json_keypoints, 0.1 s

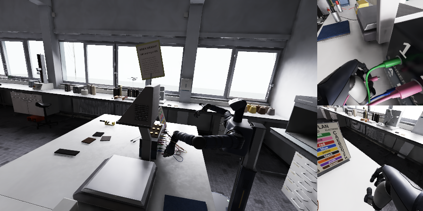R 457 -360 221, 31 37 -88, 64 -76 -10, 7, tips 17 31 106, 18 63 108, 6 44 74, -10 40 66, -21 39 59. L 602 320 33, 47 -7 -88, 28 -93 22, 2, tips 18 -34 106, 20 -56 108, 7 -45 62, -10 -43 56, -22 -42 51. Base. Camera 274 1318 761, 37 -89 -25, -91 -40 7
{"right": {"points": [420.6, -405.2, 325.8, 448.6, -350.1, 222.0, 465.9, -370.6, 219.3], "thumb": [17.4, 31.4, 106.4], "index": [17.6, 63.3, 108.2], "middle": [5.8, 43.7, 74.2], "ring": [-9.8, 39.9, 65.9], "little": [-21.1, 39.1, 59.2]}, "left": {"points": [546.2, 328.4, 138.9, 605.5, 309.8, 35.7, 599.4, 329.9, 30.9], "thumb": [17.7, -34.2, 106.4], "index": [19.6, -56.2, 108.1], "middle": [6.5, -45.4, 62.5], "ring": [-10.1, -43.3, 55.9], "little": [-22.1, -42.1, 50.8]}, "base": [0.0, 0.0, 0.000]}

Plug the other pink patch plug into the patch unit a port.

{"right": {"points": [420.9, -405.2, 325.6, 448.8, -349.9, 221.8, 466.2, -370.6, 219.1], "thumb": [17.5, 31.5, 106.3], "index": [17.6, 62.7, 108.0], "middle": [5.7, 43.8, 74.5], "ring": [-9.9, 39.8, 65.9], "little": [-21.6, 39.1, 58.8]}, "left": {"points": [560.0, 331.3, 137.6, 619.4, 313.5, 34.4, 613.8, 332.1, 29.9], "thumb": [17.7, -39.2, 104.4], "index": [19.6, -51.2, 106.1], "middle": [6.5, -45.5, 62.3], "ring": [-10.2, -43.5, 55.6], "little": [-21.7, -42.1, 50.8]}}
